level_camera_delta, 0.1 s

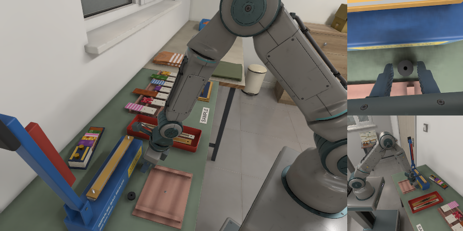R -58 585 484, -33 94 8, 23 0 97, 37. Base. Camera 609, 4 59 80, 100 -7 0

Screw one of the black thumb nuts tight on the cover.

R500507500500499500500 B500500500
